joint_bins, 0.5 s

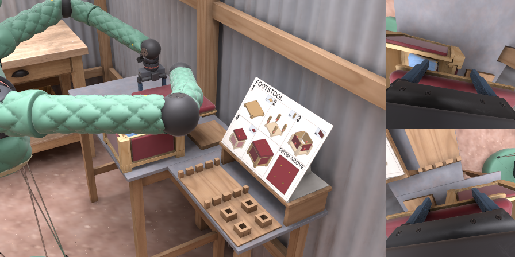R joints 98 42 -106 108 -90 82 -22, 743 -167 205, -1 -8 -100, -100 4 1, 98. L joints 99 39 -107 107 -88 78 -26, 752 133 203, 0 2 -100, 100 -3 0, 100. Torso joints 726. Base. Camera 38 -1471 1103, 42 73 -53, 87 -50 1

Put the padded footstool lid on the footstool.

127 131 129 154 123 129 153 227 128 143 127 155 121 128 139 232 128 128 128 128
